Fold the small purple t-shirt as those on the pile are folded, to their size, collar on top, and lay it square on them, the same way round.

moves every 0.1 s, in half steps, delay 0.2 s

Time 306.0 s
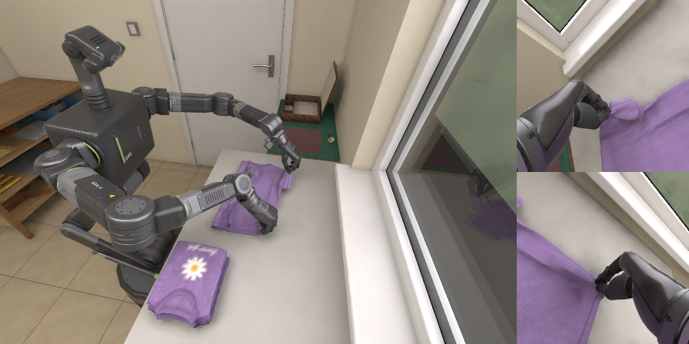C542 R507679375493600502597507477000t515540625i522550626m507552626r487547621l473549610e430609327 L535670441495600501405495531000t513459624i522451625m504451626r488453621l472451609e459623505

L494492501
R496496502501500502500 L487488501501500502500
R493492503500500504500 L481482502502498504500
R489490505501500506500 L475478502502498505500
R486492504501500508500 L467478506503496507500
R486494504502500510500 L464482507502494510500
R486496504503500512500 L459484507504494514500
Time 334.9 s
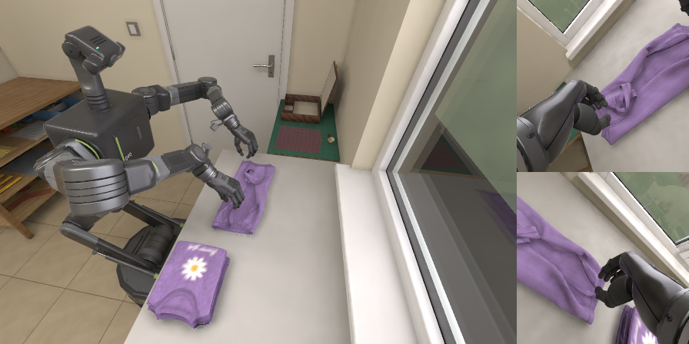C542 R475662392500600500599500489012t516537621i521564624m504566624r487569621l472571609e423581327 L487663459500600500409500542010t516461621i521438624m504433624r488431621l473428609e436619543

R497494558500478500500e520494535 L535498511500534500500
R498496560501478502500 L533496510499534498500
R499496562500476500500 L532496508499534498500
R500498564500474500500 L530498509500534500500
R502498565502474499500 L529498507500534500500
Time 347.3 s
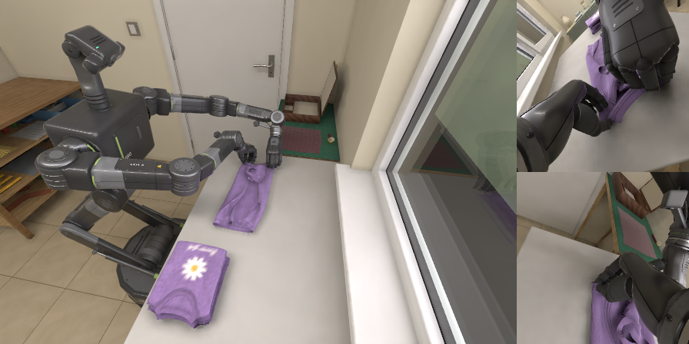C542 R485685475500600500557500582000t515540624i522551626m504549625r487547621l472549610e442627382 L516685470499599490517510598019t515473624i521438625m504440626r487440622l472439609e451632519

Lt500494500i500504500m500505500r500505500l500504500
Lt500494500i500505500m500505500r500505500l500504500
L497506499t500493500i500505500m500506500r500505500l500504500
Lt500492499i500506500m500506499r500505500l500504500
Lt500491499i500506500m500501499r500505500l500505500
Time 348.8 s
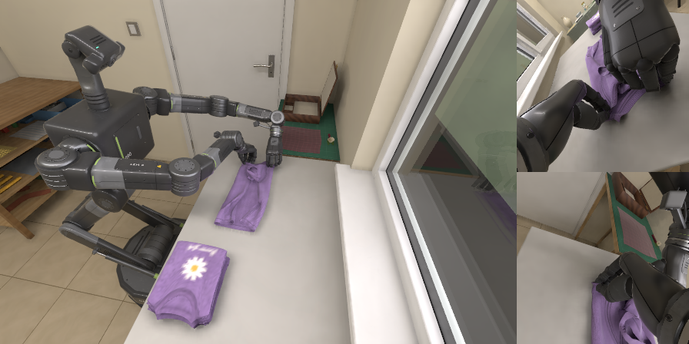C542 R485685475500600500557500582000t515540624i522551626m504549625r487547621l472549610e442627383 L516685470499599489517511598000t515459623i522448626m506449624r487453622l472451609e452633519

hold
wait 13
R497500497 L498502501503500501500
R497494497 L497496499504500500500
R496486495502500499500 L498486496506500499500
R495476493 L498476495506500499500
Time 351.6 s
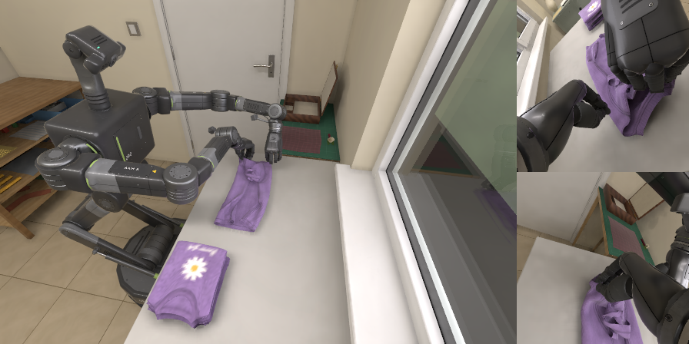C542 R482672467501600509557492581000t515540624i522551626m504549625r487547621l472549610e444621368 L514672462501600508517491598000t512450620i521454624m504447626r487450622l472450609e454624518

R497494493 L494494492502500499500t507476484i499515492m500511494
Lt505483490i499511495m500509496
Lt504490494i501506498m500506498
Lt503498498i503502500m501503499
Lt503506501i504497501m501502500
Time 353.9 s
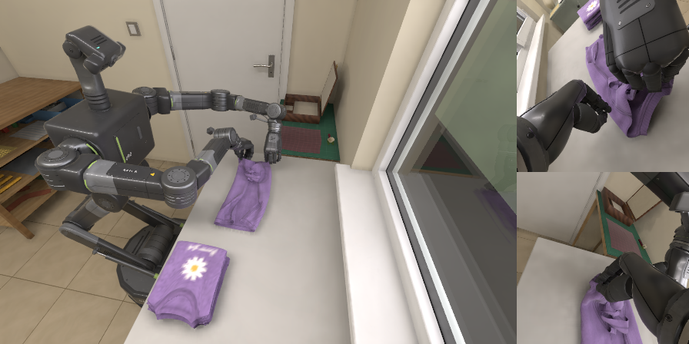C542 R482671466502599510557491581000t515540624i522551626m504549625r487547621l472549610e444621366 L513672462501600508517492598003t511464622i524446627m503444626r487444622l471442610e454625519

L490506526487500501500t502508501i499489499m501491499l501491500
L491508528488500503500i498492498l501495500e487506521
L493506523490500502500t501500501i498498498
L494504516494500501500i498500499
L493502510496500500500t501499501i499502499
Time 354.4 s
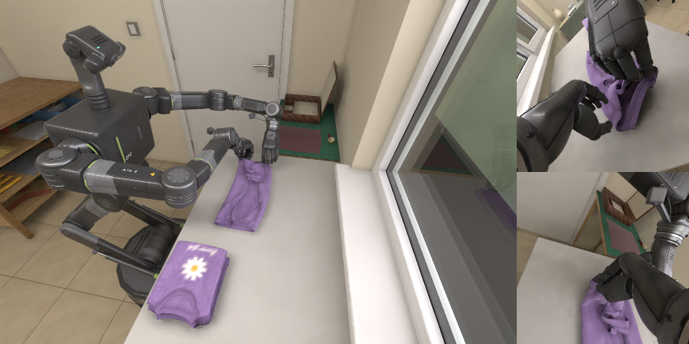C542 R482671466502599510557491581000t515540624i522551626m504549625r487547621l472549610e444621366 L511674469499600497517503598037t513479623i523426627m504428626r487428622l472427610e450627525

L496498506i499501499
L498498501498500501500t501499501i499501499
hold
hold
Lt501500500
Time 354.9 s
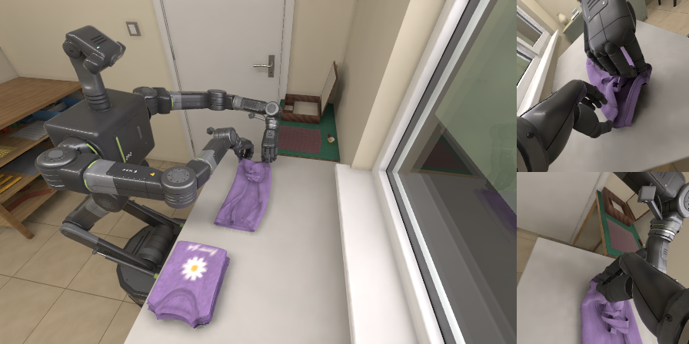C542 R482671466502599510557491581000t515540624i522551626m504549625r487547621l472549610e443621366 L511675470499600495517505598034t514478625i521429625m504428626r487428622l472426610e449628526

hold
L496500500
L491506500
L489512500
L487520499
L488524497
L493524494
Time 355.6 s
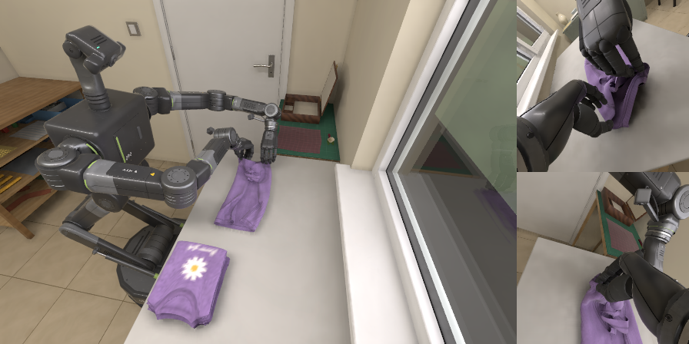C542 R482671466502599510557491581000t515540624i522551626m504549625r487547621l472549610e443621366 L509678470499600495517505598034t515478625i521429625m504428626r487428622l472426610e448629528

L496522495
L498516495
L498508496
hold
hold
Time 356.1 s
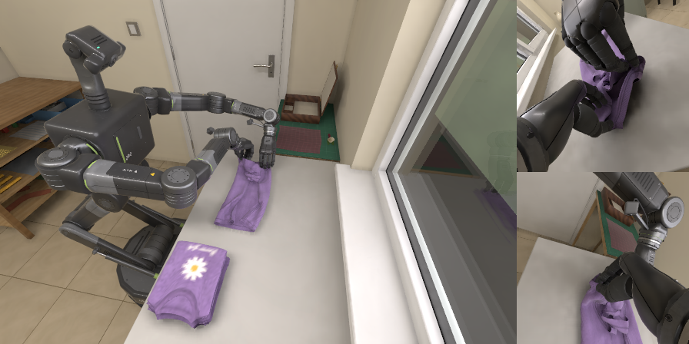C542 R482671466502599510557491581000t515540624i522551626m504549625r487547621l472549610e443621366 L508683469499600495517505598034t515478625i521429625m504428626r487428622l472426610e447632527

hold
L497498499
L497502499
L497506497
L497508497
L498508496502500499500
L499506498
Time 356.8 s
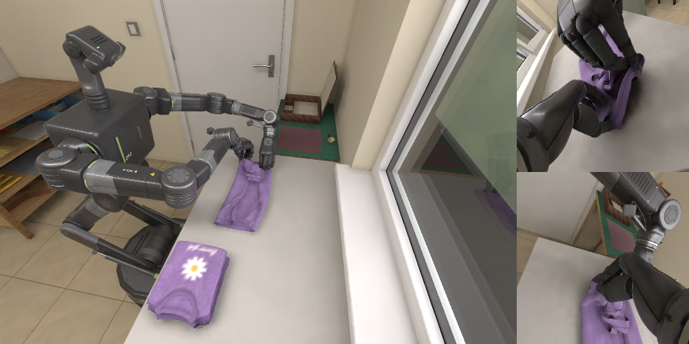C542 R482671466502599510557491581000t515540624i522551626m504549625r487547621l472549610e443621366 L508685469499600495517505598034t515478625i521429625m504428626r487428622l472426610e447632527

L497506499
hold
L497504499
Lm500500499
Lt499500499
Li499499500
L497502499
Lm500500501
Lt500496500i500502500r500504500l500504500
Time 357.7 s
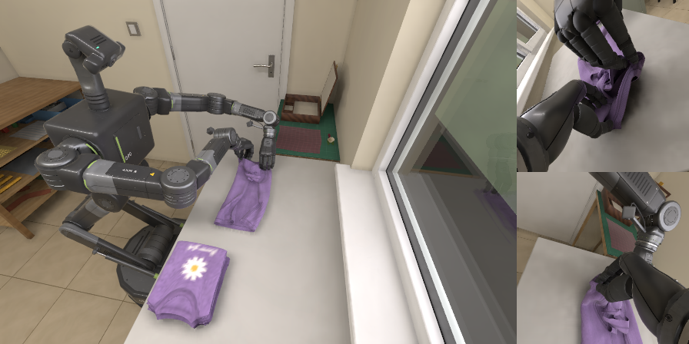C542 R482671466502599510557491581000t515540624i522551626m504549625r487547621l472549610e443621366 L508685469499600495517505598034t515478624i521429625m504429625r487428622l472426610e447633526

Lt501489499i500506499m500502500r500505500l500505500
Lt502482496i500510498m500504499
Lt501487497r500504500l500504500
Lt500494499m500503500r500504500l500504500
Lt499503501i500501500r500504500
Lt499505502i500499501r500503500l500503500
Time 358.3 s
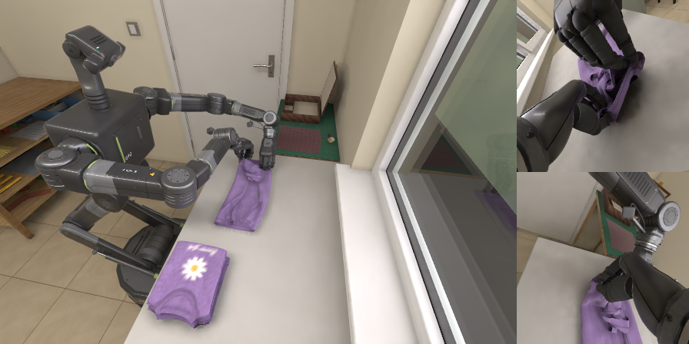C542 R482671466502599510557491581000t515540624i522551626m504549625r487547621l472549610e443621366 L508686469499600495517505598014t516463621i521437624m504432624r487433622l472431610e447633526

Lt499505502r500503500
Lt500505502l500502500
Ll500502500
Lm500501501r500501500
Lr500501500
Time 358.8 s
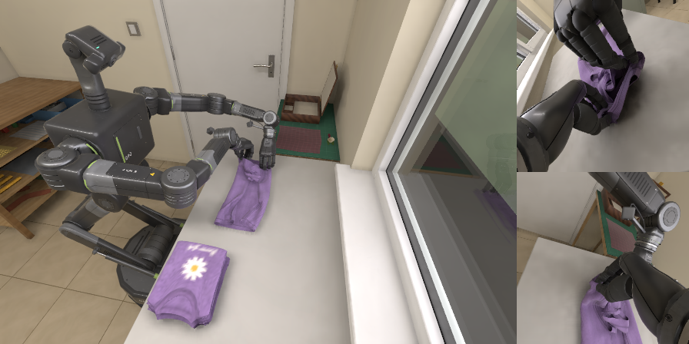C542 R482671466502599510557491581000t515540624i522551626m504549625r487547621l472549610e444621366 L508685469499600495517505598018t515469624i520437624m504433625r487439622l472437610e447633526

Lt500502500
Lm500501500r500501500l500501500
Li500499501
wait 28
Lt500498500i501500500m500501500
Lt501485496i500507498m500505499
L496504502t503470489i500515495m500509497
Lt505461479i499521491m500513495r500501500
Lt504469482i499519492r500502500l500502500
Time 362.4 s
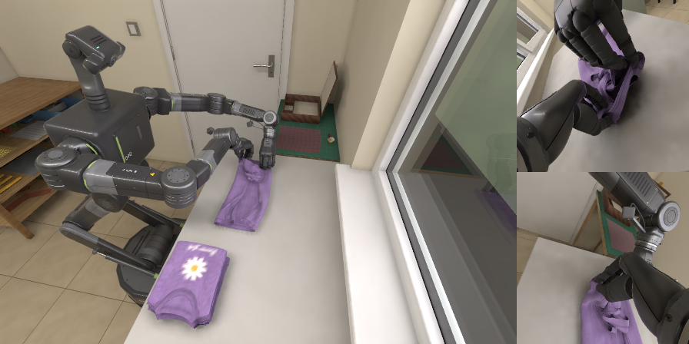C542 R482671466502599510557491581000t515540624i522551626m504549625r487547621l472549610e443621366 L508685469499600495517505598015t516467623i521439625m504435625r487440622l472438610e447633526

Lt504471483i499520491m501509497r500503500l500503500
L498504501t504471483i499522491r500503500
Lm501509497r500503500l501503500
Lt504471482i496523490m500510496r500503500
Li501524490l500502500
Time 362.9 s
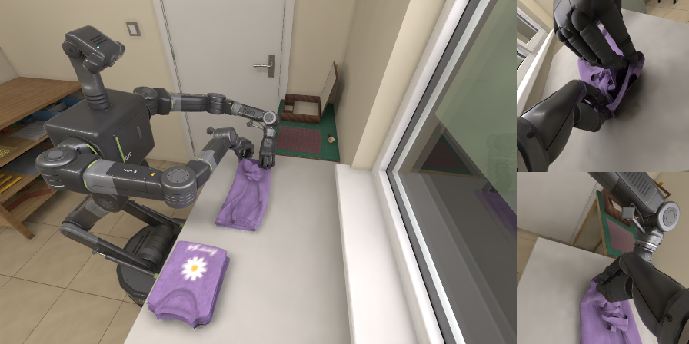C542 R482671466502599510557491581000t515540624i522551626m504549625r487547621l472549610e443621366 L508686469499600495517505598000t516455620i521441624m505442623r487443622l472441610e447633526

Lt507470482m501511496l500502500
Li500525490r500502500
Lt506469481i499525489l500502500
Lt506468481m500512495r500502500
Lt506467480i499526488r500502499l500502500
L496504502
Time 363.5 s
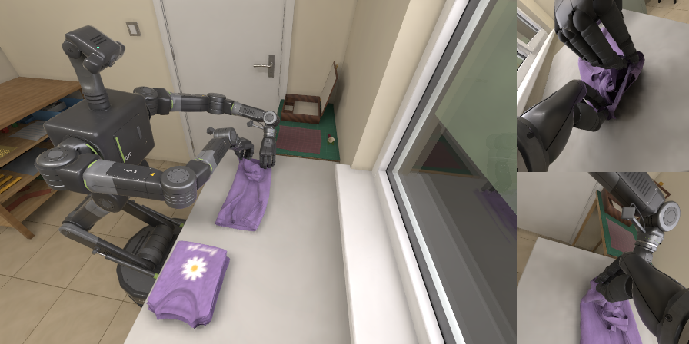C542 R482671466502599510557491581000t515540624i522551626m504549625r487547621l472549610e443621366 L508685469499600495517505598000t515455621i521441625m504443625r487447622l472445610e447633526

hold
Lm501512494r500501500
Lt506467479
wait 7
L497500499
L498492496504500500500
L499482492506500499500
L501474488508500499500
L502468484510500498500
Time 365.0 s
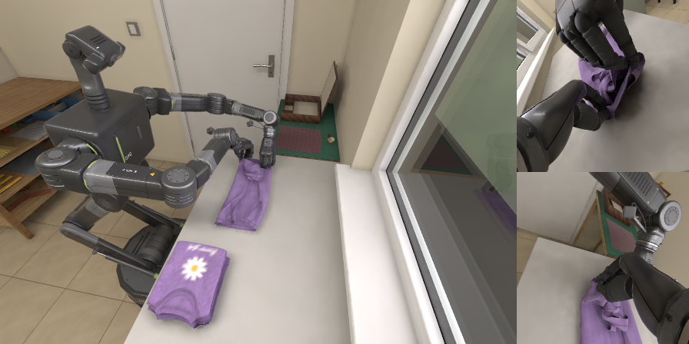C542 R482671466502599510557491581000t515540624i522551626m504549625r487547621l472549610e444621366 L508684469499600497517503598000t515455621i520441626m505443625r487448622l472446610e448632526

L505464481510500498500
L503466477510502498500
L504468474510500498500
L502472475510500498500
L502476475508500499500l500501499
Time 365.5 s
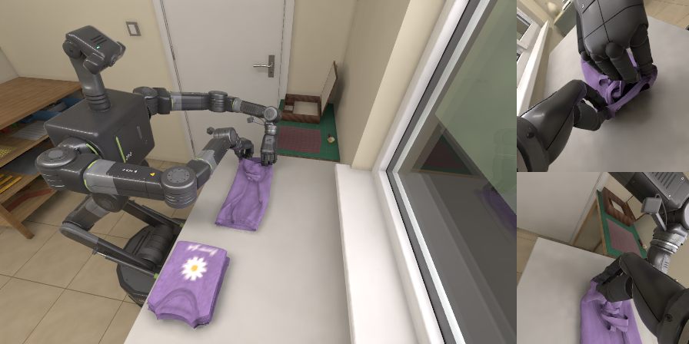C542 R482671466502599510557491581000t515540624i522551626m504549625r487547621l472549610e443621366 L510677464501600505518495598000t515455621i520441626m505443625r487449622l472446610e451627522

L500482480
L500486485504500498500
hold
hold
hold
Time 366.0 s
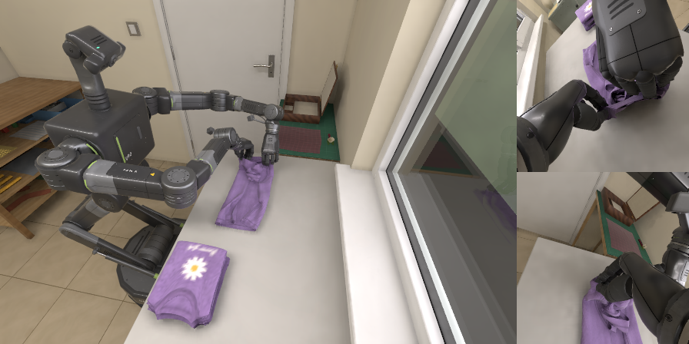C542 R482671466502599510557491581000t515540624i522551626m504549625r487547621l472549610e444621366 L511672459502599511518489598000t515455621i520441626m505443625r487449622l472447609e454625519

hold
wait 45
R497492493502500499500 L499492492
R496486486504500498500 L498484486502500499500
R496480476506500499500 L497476477506500499500
R493476470508500499500 L495472469508500499500
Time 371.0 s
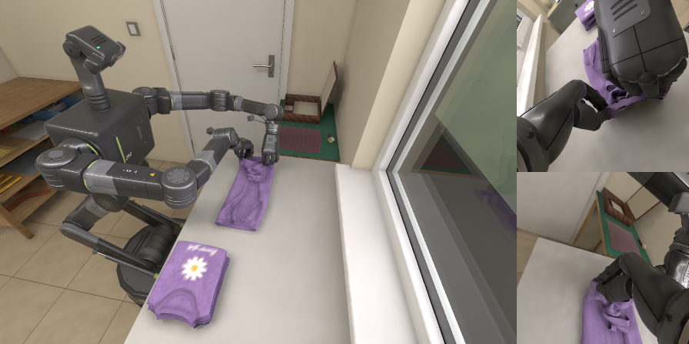C542 R482670465502599511557490581000t515540624i522551626m504549625r487547621l472549610e443621364 L511671458502599511517489598000t515455621i520441626m505443625r487449622l472447609e454624518

R494472461510498498500 L494470461510500498500
R492470458510498498500 L494468457510500498500
R492472453511500500500 L492470453512500497500e517474464
R491476454513500499500 L492472453512500497500e516472462
R491482454510500498500 L491476456512500497500
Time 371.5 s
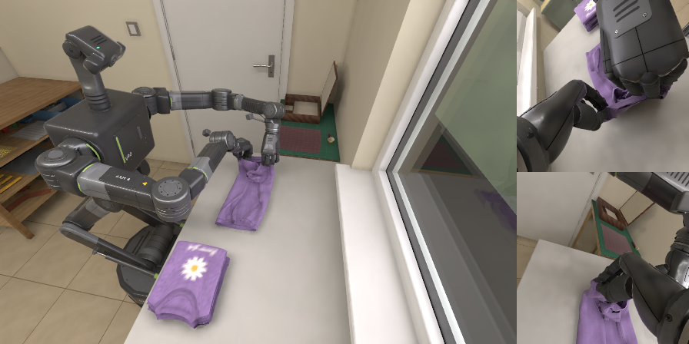C542 R481663455504598520557482580000t515540624i522551626m504549625r487547621l472549610e441621351 L510664449503598520517480596000t515455621i520441626m505443625r487449622l472447609e458619511

R491484460508500499500 L490482458510500498500
R493488470506500499500 L493488468508500499500
R495492478504500500500 L495490478506500499500
L498494490
R497498497
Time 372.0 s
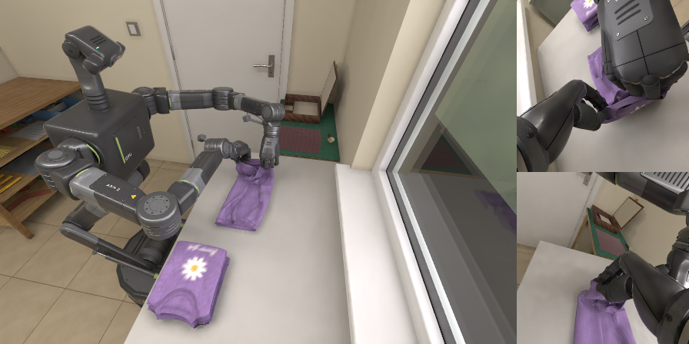C542 R480660446505596527557475579000t515540624i522551626m504549625r487547621l472549610e437622340 L509660440505596528517471594000t515455621i520442626m505443625r487449622l472447609e461615503

L497498499
hold
hold
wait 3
B500499500
B500491500
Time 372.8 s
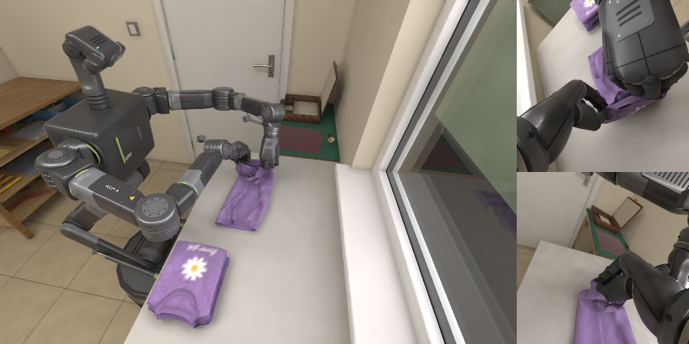C542 R480660446504596527557475579000t515540624i522551626m504549625r487547621l472549610e437622340 L509660439505596528517471594000t515455621i520442626m505443625r487449622l472447609e461615502

B499477500
R497496493502500499500 L497496493502500499500 B498462500
B498451500
R496496491 B498447500
B498450501
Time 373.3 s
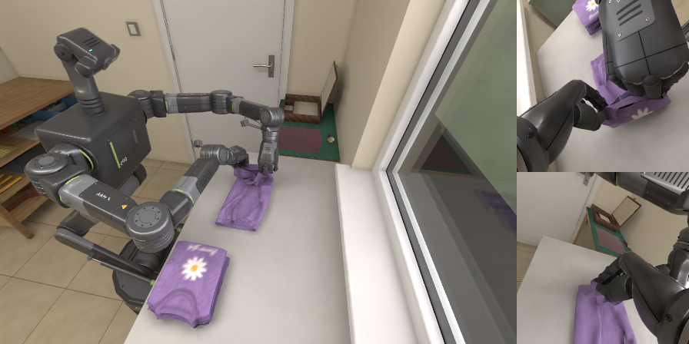C542 R477660431505596527557475579000t515540624i522551626m504549625r487547621l472549610e433622324 L506659425505596529517471594000t515455621i520442626m505443625r487449622l472447609e458615487

B499460501
B499473500
L500500509
hold
hold
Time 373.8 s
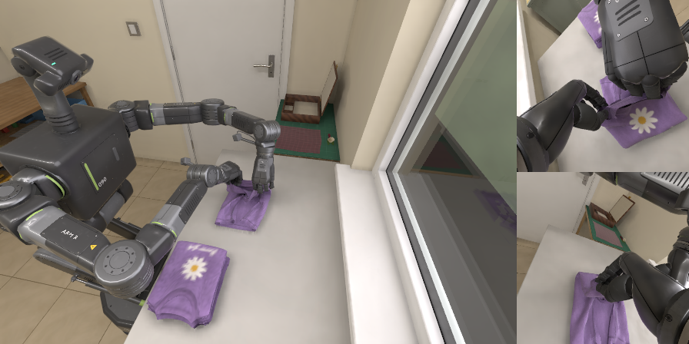C542 R473660412505596528557475578000t515540624i522551626m504549625r487547621l472549610e430622308 L502659406505595529517470594000t515455621i520442626m505443625r487449622l472447609e454615470

hold
hold
hold
hold
hold
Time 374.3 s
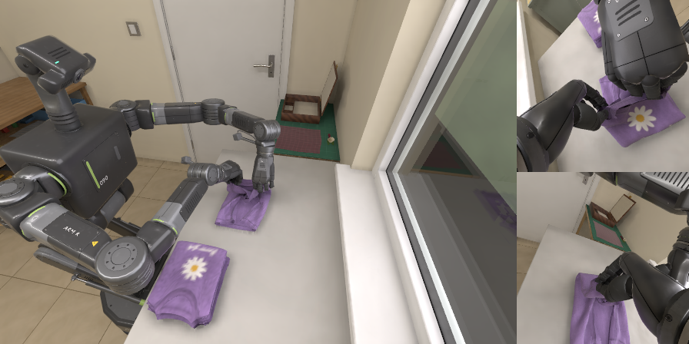C542 R473660413505596527557475578000t515540624i522551626m504549625r487547621l472549610e430622308 L502660407505596529517471594000t515455621i520442626m505443625r487449622l472447609e454615470

R498498501 L498498501
R495500493502500499500 L495500493504500498500
R494502485506500499500 L494502485506500499500
R492506477510500498500 L492506477512500497500
R492510471514500496500 L492510471515500495500
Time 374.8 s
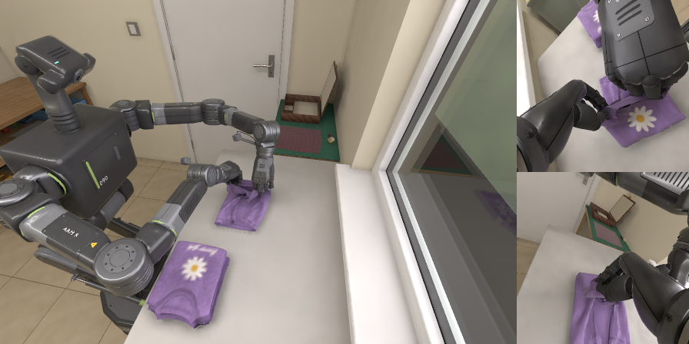C542 R472660413505596529557473578000t515540624i522551626m504549625r487547621l472549610e429623306 L502660406505595531517469594000t515455621i520442626m505443625r487449622l472447609e454615469

R488514468516500497500 L489514465518500496500
R486516464518500496500 L488516464518500496500
R486520464516500497500 L486518464520500496500
R485522467516500497500 L487520466520500496500
R488524468516500497500 L488522468520500496500
